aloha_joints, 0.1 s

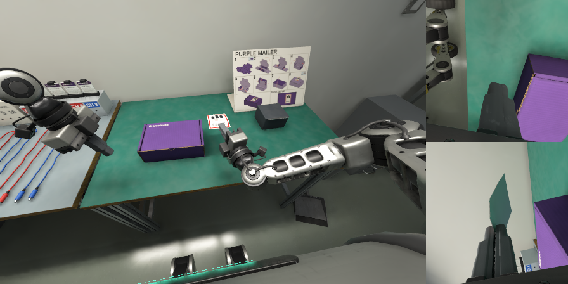R joints 61 43 -110 119 -45 -76 22, 473 -100 164, 97 22 -2, -2 1 -100, 0. L joints 112 63 -121 108 109 -68 -58, 410 253 181, -3 -26 -97, 99 -10 0, 0. Torso joints 430. Base. Head -9 50. Camera 116 -12 519, 64 -10 -77, -15 -99 0
[1.946, 1.099, -2.109, 1.887, 1.901, -1.182, -1.013, 0.00, 1.064, 0.743, -1.927, 2.082, -0.784, -1.334, 0.384, 0.00, 0.430, 0.000, 0.000, 0.000, -0.155, 0.871]

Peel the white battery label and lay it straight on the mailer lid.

[1.947, 1.099, -2.108, 1.887, 1.902, -1.183, -1.014, 0.00, 1.068, 0.561, -1.875, 1.997, -0.640, -1.360, 0.310, 0.00, 0.430, 0.000, 0.000, 0.000, -0.155, 0.871]
